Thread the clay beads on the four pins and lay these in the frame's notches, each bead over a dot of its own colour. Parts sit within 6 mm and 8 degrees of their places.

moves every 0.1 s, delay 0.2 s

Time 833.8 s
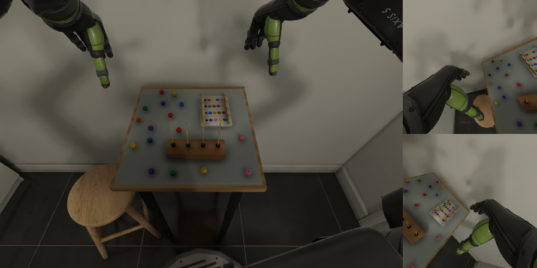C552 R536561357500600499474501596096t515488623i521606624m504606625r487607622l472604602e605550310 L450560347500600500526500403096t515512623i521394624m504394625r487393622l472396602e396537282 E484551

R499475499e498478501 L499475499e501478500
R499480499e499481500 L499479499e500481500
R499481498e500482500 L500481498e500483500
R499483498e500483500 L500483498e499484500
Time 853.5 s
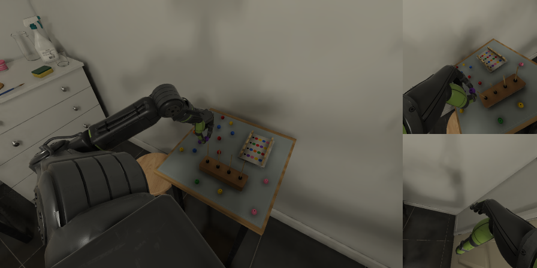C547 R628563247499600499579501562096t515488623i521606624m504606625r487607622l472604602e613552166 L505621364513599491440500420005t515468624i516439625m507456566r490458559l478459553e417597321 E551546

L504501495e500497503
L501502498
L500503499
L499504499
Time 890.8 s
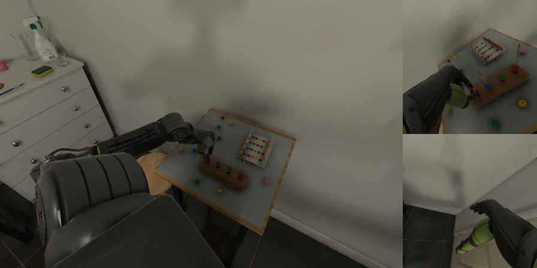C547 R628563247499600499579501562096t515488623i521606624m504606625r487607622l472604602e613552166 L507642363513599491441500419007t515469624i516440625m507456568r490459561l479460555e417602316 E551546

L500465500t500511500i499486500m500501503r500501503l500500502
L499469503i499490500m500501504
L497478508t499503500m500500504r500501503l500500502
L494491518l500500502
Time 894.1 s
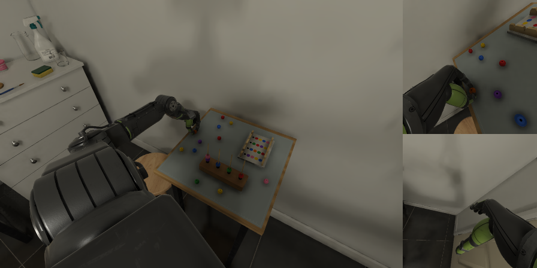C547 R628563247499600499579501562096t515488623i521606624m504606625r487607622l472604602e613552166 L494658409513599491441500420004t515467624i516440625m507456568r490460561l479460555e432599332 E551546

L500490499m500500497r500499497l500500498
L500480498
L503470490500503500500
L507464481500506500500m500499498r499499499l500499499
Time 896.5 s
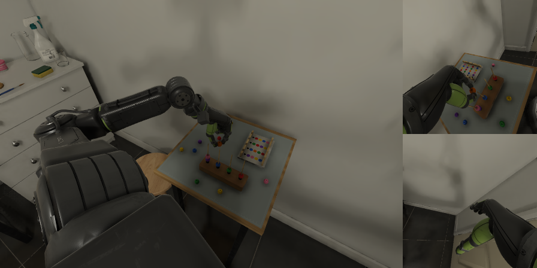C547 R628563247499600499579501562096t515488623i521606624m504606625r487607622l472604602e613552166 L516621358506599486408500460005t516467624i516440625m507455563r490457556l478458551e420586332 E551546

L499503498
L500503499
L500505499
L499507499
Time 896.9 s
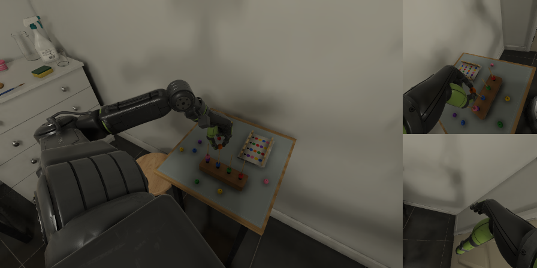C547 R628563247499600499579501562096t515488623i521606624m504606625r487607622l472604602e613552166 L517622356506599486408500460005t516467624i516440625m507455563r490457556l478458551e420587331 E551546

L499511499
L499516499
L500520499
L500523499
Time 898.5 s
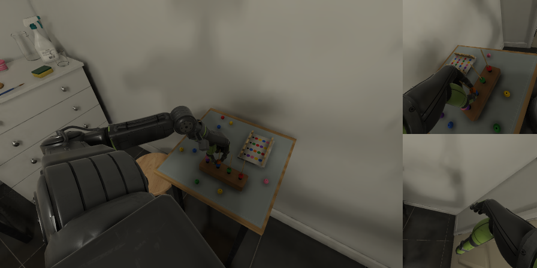C547 R628563247499600499579501562096t515488623i521606624m504606625r487607622l472604602e613552166 L517642356506599486408500460006t516468624i516439625m507455563r490457556l478458551e420594327 E551546

L499469499t500511500i500489500m500500502r500501502l500501501
L499460500t500512500i500488500m500501507r500503503l501502505
L500460503i499491500m500502507r500502506l500501503
L501467509m500501507r500501504l501501505
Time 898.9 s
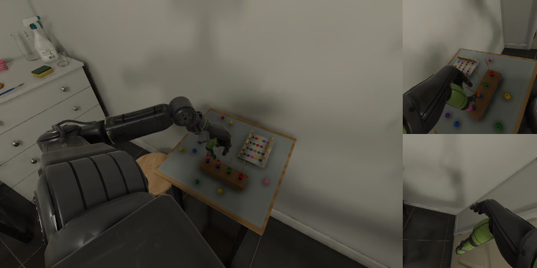C547 R628563247499600499579501562096t515488623i521606624m504606625r487607622l472604602e613552166 L517630357506599486408500460020t516477624i516429625m507455565r490458558l478459553e420589330 E551546

L502480519m500500505l500501504
L502494529r500500502
L503509536r500500502l500501502
L503519540t499500500r500500502
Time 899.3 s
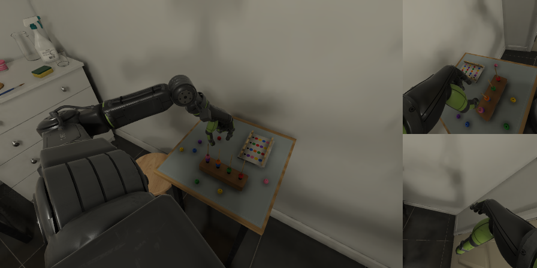C547 R628563247499600499579501562096t515488623i521606624m504606625r487607622l472604602e613552166 L518621365506599486408500460026t516481624i515425625m507456573r490460562l478461558e422583336 E551546

L503525540m499500501r500500502l501500501
L503528537r500500502
L503531535r500500502
L503534533
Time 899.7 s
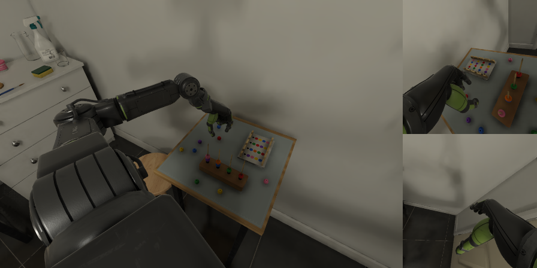C547 R628563247499600499579501562096t515488623i521606624m504606625r487607622l472604602e612552165 L519631382506599485408500460026t515481624i515425625m506456574r490460565l479461559e430586340 E551546

L503535530
L502534526
L501529518
L501522509
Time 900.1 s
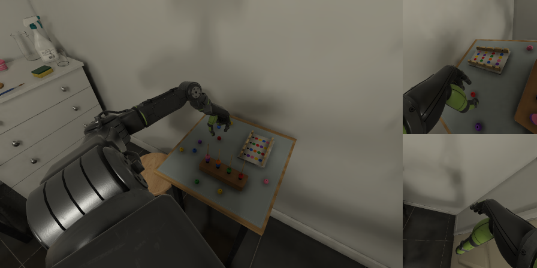C547 R628563247499600499579501562096t515488623i521606624m504606625r487607622l472604602e612552165 L521647396506599485408500460026t515481624i515425625m506456574r490460566l479461559e443596341 E551546

L500512503
hold
hold
hold
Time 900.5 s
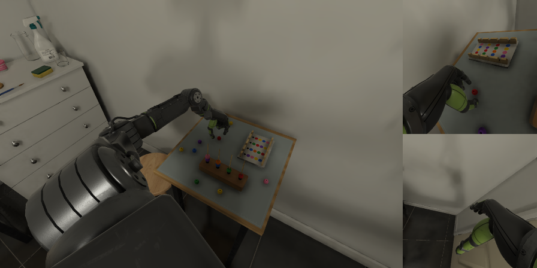C547 R628563247499600499579501562096t515488623i521606624m504606625r487607622l472604602e612552165 L521653398506599485408500460026t515481624i515425625m506456574r490460566l479461559e447599341 E551546

L501504500t500495500i500505500
L502509500t500489500i500511500
L501510499t500489500i500511500
L500508499t500490500i500510500
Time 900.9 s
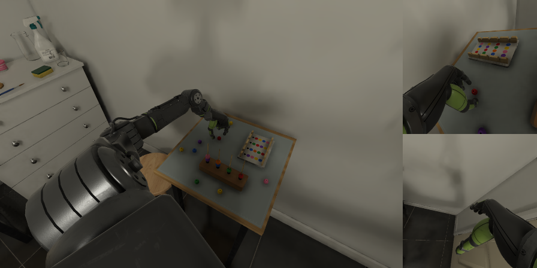C547 R628563247499600499579501562096t515488623i521606624m504606625r487607622l472604602e612552165 L522656399506599485408500460019t515477624i515430625m506456574r490460566l479461559e448600340 E551546

Lt500498499i500503499
Lt500499500i500503500
L499499499t500501500i500501500
Lt501497499i501505499m500500499r500500499l500500499
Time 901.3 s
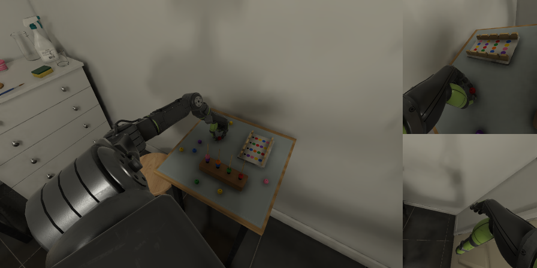C547 R628563247499600499579501562096t515488623i521606624m504606625r487607622l472604602e612552165 L522658399506599486408500460008t515469624i515438625m506456574r490460566l479461559e449601340 E551546

Lt501492498i501510497m501500497r500500497l500500497
Lt501490498i501511497
Lt501490498m500500497r500500497l501500497
Lm500500497r500500497l501499498
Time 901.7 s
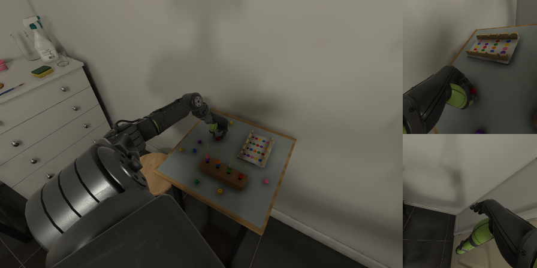C547 R628563247499600499579501562096t515488623i521606624m504606625r487607622l472604602e612552165 L522658399506599486408500460005t515469624i516441625m507456572r490460563l479461557e449601340 E551546

L500497499t501490497i502510497m500500497l501499498
L500489499m500500497r500500497l500500498
L500479497
L500469489m500500497r500500497l500500498
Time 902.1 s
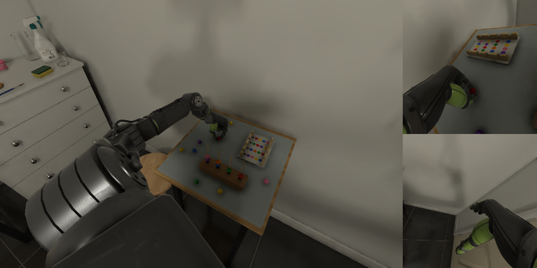C547 R628563247499600499579501562096t515488623i521606624m504606625r487607622l472604602e612552165 L522657399506599486408500460005t515468624i516441625m507456569r490460561l479460555e449601340 E551546

L501463480
L502461470m500500497r499499498l500499498
L503463463
L504467460
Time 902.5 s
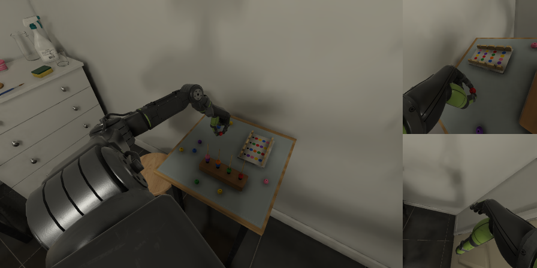C547 R628563247499600499579501562096t515488623i521606624m504606625r487607622l472604602e612552165 L522642391506599486408500460005t515468624i516441625m507456565r490460558l479460552e439594340 E551546

L504469458m500499498r500499499l500499499
L504471456
L504473455
L504476455r500498499
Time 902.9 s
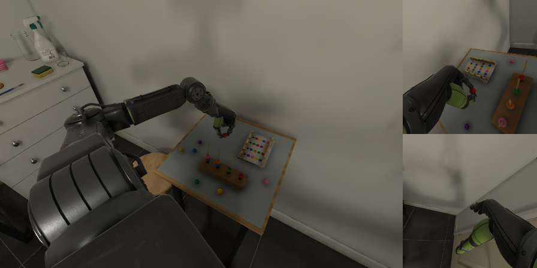C547 R628563247499600499579501562096t515488623i521606624m504606625r487607622l472604602e612552165 L524628373506599486408500460005t515468624i516441625m507455563r490459556l478459551e429585340 E551546

L503480456
L502488464
L502495475
L501499487
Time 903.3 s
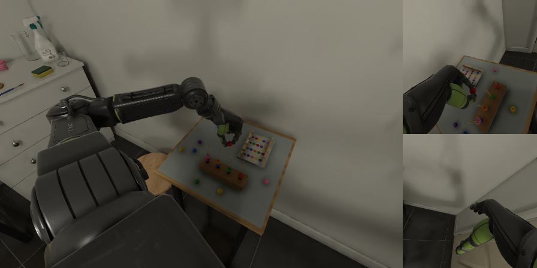C547 R628563247499600499579501562096t515488623i521606624m504606625r487607622l472604602e612552166 L525621357506599487408501460006t515468624i516441625m507455562r490457556l478458551e426580339 E551546

hold
hold
hold
L501500496
L502502494
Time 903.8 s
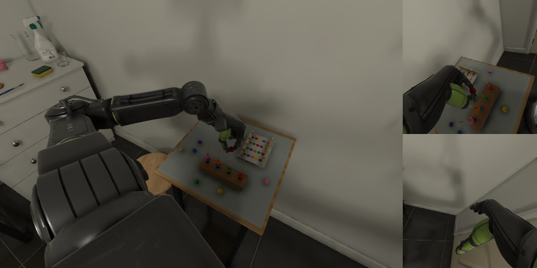C547 R628563247499600499579501562096t515488623i521606624m504606625r487607622l472604602e612552166 L526621352506599486408500460006t515468624i516441625m507455562r490457556l478458551e425580339 E551546

L501503496
L500503498
L500503499
L499504500
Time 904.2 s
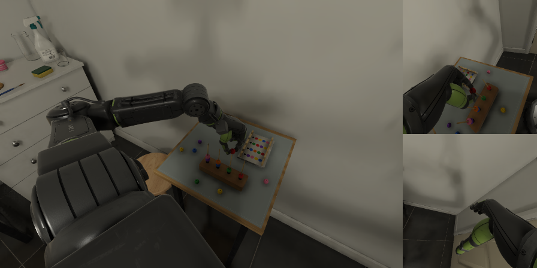C547 R628563247499600499579501562096t515488623i521606624m504606625r487607622l472604602e612552166 L526622351506599486408500460006t515468624i516441625m507455562r490457556l478458551e425581339 E551546

L499505500
L499507499
L500511498
L500516499
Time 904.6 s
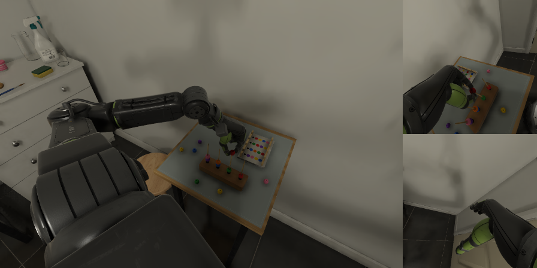C547 R628563247499600499579501562096t515488623i521606624m504606625r487607622l472604602e612552166 L526624351506599486408500460006t515468624i516441625m507455562r490457556l478458551e425583338 E551546

L500520499
L499523499
L499524499
L499523499
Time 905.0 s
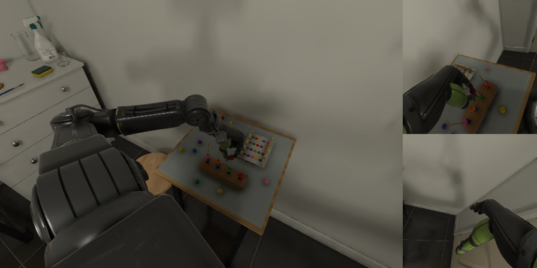C547 R628563247499600499579501562096t515488623i521606624m504606625r487607622l472604602e612552166 L526631351506599486408500460006t515468624i516441625m507455562r490457556l478458551e426586337 E551546

L500519499
L500513499
L500506499
hold
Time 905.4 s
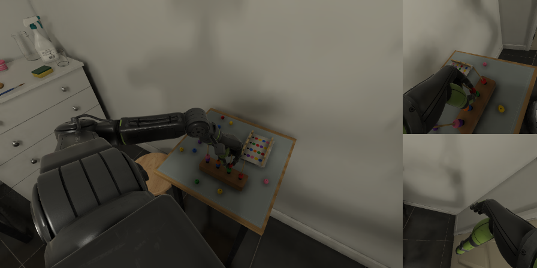C547 R628563247499600499579501562096t515488623i521606624m504606625r487607622l472604602e612552166 L526642351506599486408500460006t515468624i516441625m507455563r490457556l478458551e426592334 E551546

hold
Lt502492498i501507497
L499496499t500497499i500503499
L499489499t500501500i500499500
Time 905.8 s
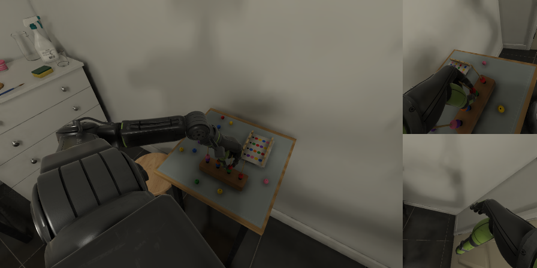C547 R628563247499600499579501562096t515488623i521606624m504606625r487607622l472604602e612552166 L527643351506599486408500460006t515468624i516441625m507455562r490457556l478458551e426593334 E551546

L499480499t500503500i500497500
L500468500t500505500i500495500
L499460500t500513500i499486500m500501505r500502504l500501504
L496460502t500510500i499488500m500501506l500501503
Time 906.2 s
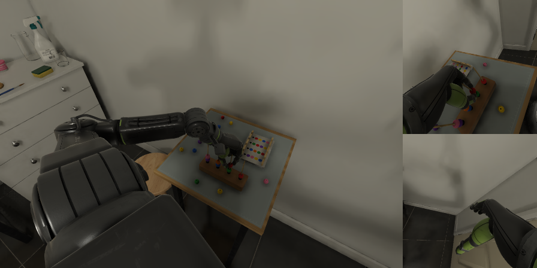C547 R628563247499600499579501562096t515488623i521606624m504606625r487607622l472604602e612552166 L526638351506599486408500460008t515470624i516439625m507455562r490457556l478458551e426590335 E551546

L490466505m500500506r500502507l501502505
L481478511m500500506r500500504l500500503
L473490517m500500505r500500502l500500503
L466501523m500501504r500500502l500500503
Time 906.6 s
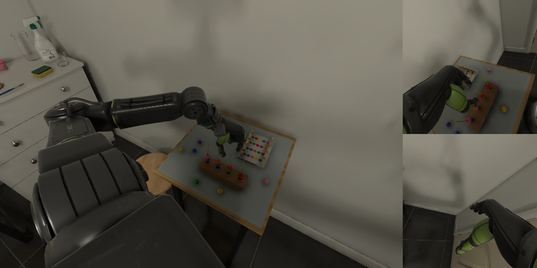C547 R628563247499600499579501562096t515488623i521606624m504606625r487607622l472604602e612552166 L524622352506599486408500460025t515481624i515426625m507456568r490459560l478460554e424580338 E551546

L462509526l500500502
L461516526r500500502
L463520525r500500502l501500501
L464523524
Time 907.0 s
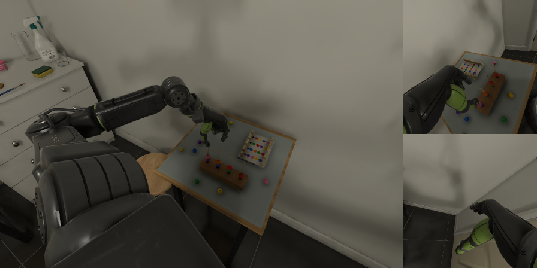C547 R628563247499600499579501562096t515488623i521606624m504606625r487607622l472604602e613552166 L509623363507599486408501460026t515481624i515425625m507457574r490459564l478460558e416587327 E551546

L465525523r500501501
L467528522l500501501
L469530521
L471532519
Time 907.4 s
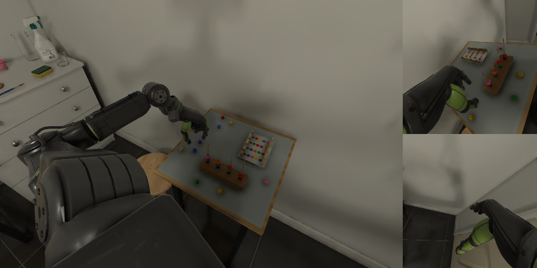C547 R628563247499600499579501562096t515488623i521606624m504606625r487607622l472604602e613552166 L493634374507599486408500460026t515481624i515425625m507457574r490460566l479460559e414592321 E551546

L475532516
L483529510
L491522505
L497512501
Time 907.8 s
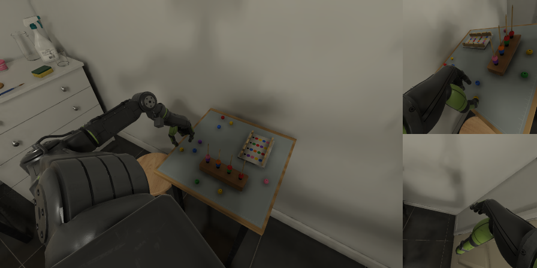C547 R628563247499600499579501562096t515488623i521606624m504606625r487607622l472604602e613552166 L483647381507599485408500460026t515481624i515425625m507457574r490460566l479461560e415596319 E551546

hold
L500499499
hold
L500499499t500495500i500505500
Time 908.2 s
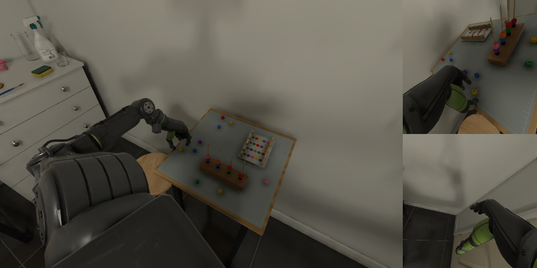C547 R628563247499600499579501562096t515488623i521606624m504606625r487607622l472604602e613552166 L480653383506599486408500460026t515481624i515425625m507457574r490460566l479461560e416598319 E551546

L501504499t500489500i500511500
L502509499i500511500
L502510499t500490500i500510500
L501508499t500498500i500505500
L500504500t500498500i500503500
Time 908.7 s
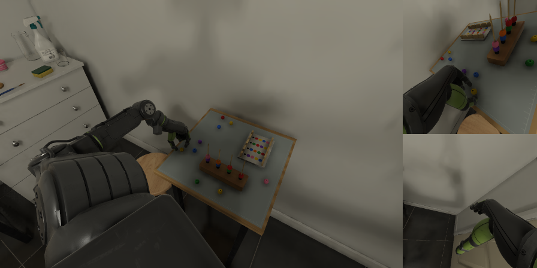C547 R628563247499600499579501562096t515488623i521606624m504606625r487607622l472604602e613552166 L481656383506599486408500460012t515473624i515434625m507457574r490460566l479461560e417599319 E551546

Lt500502500i500501500
L500499499t501497499i501505498l500500499
Lt501493498i502509497m500500497r500500497l501500497
Lt501489497i502511496
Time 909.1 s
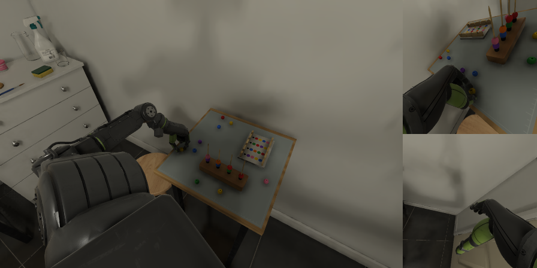C547 R628563247499600499579501562096t515488623i521606624m504606625r487607622l472604602e613552166 L481658383506599486408500460007t515470624i515439625m507457574r490460566l479461560e418600319 E551546

Li501509497m500500497r500500497l501499497
Lt500491498i500507498m500500497r500500497l501500497
Lt500495499i500503499m500500497r500500497l500500498
L500497499t500497500i500503500m500500497r500500497l500500498
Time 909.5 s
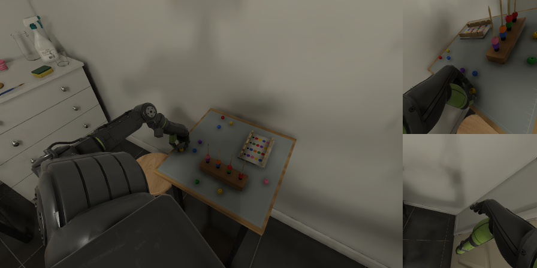C547 R628563247499600499579501562096t515488623i521606624m504606625r487607622l472604602e613552166 L481658383506599486408500460005t515469624i516442624m507457571r490460563l479461557e418600319 E551546

L500488499m500500497r500499498
L500477499m500499498l500499499
L503464497t501494499i501505499r499498500
L507455494e490482504
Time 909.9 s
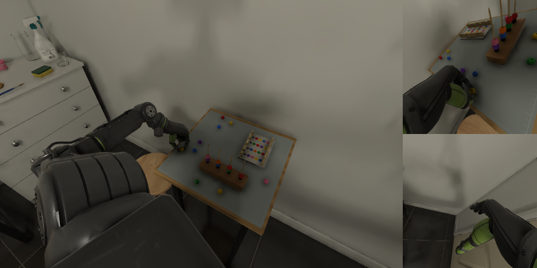C547 R628563247499600499579501562096t515488623i521606624m504606625r487607622l472604602e613552166 L481656383506599486408500460006t515469624i516441625m507457567r491460560l479461554e417599319 E551546

L513452490t501495499m500500501
L519455486l500500501
L525460482t500496499r500500501
L531464478m499500501
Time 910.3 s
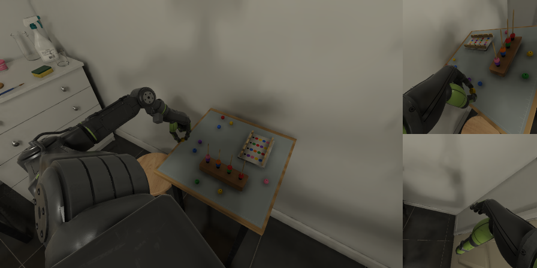C547 R628563247499600499579501562096t515488623i521606624m504606625r487607622l472604602e613552166 L485636380506599486408500460006t515469624i516440626m507456567r490458560l479460554e413591321 E551546

L536470475t500497499i500504499
L539476473i500503499m500500502r500500501l501500501
L541482471t500498499r500501502e507482519
L542486470m500500502l501501502e510475524
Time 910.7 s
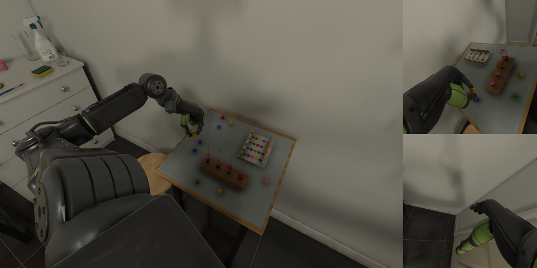C547 R628563247499600499579501562096t515488623i521606624m504606625r487607622l472604602e613552166 L499622371506599486408500460006t515469624i516440626m506456568r490459560l478460555e415587326 E551546

L543490470t501495499i501505499
L542494471t501494499r500500499l500500499
L533498477t501491498i501508498m500500498r500499498
L522500485i501508497m500500497r500500497l500500498
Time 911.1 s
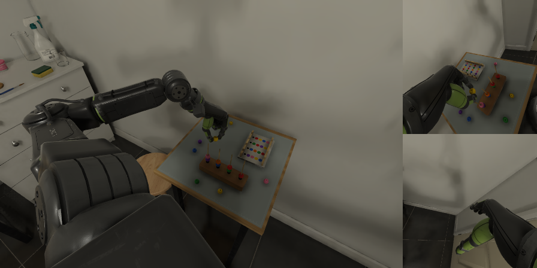C547 R628563247499600499579501562096t515488623i521606624m504606625r487607622l472604602e613552166 L518617358506599486408500460006t515469624i516441626m506456570r490460562l479461557e421571338 E551546

L517501488t500493498m500500497r500499497l500499498e528428519
L516501488t500494499i501506498m500500498e532444514
L518504486t500495499i500505499r500499499e532464512
L518506488t501494499i501505499
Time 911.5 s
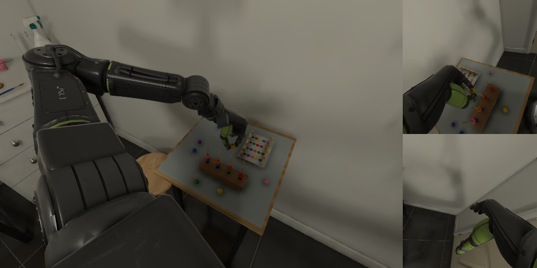C547 R628563247499600499579501562096t515488623i521606624m504606625r487607622l472604602e612552166 L527617352506599486408500460005t515469624i516441625m506456567r490459560l478460554e428549345 E551546

L514506490t501495499i501505499m500500501r500500501l501500501
L506503494
L501500498t500496499i500504499r500500501
Lt500497499m500500502r500501502l500501501
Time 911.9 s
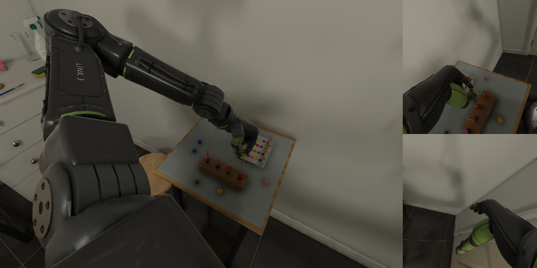C547 R628564247499600499579501562096t515488623i521606624m504606625r487607622l472604602e612552165 L535621346506599486408500460006t515469624i516441626m506456567r490458559l479459554e441539350 E551546

L499498500500500500500i500503499l500501502
Lm500501503r500501502
Lt500498499i500502499r500500502l500500502
L500500498500500499500t500498500m500500502r500500502
